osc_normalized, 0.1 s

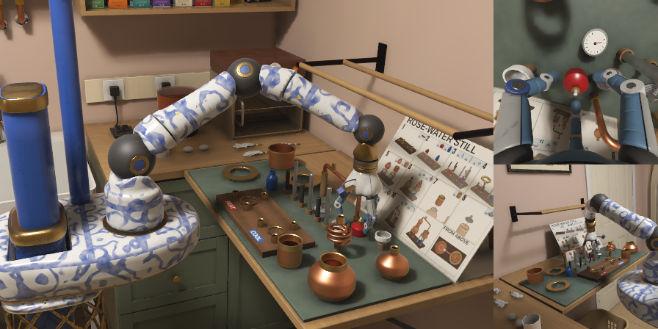R 607 -166 44, 4 1 -100, 12 99 1, 59, tips 0 -37 147, 33 19 146, -33 19 147. Base. Camera -116 -1215 708, 33 86 -38, 94 -35 3

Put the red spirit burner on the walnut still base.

[0.001, -0.002, -0.029, 0.000, 0.000, 0.000, 0.16, 0.000, 0.000, 0.000, 0.000, 0.000, 0.000, 0.000, 0.000, 0.000, 0.000, 0.000, 0.000]
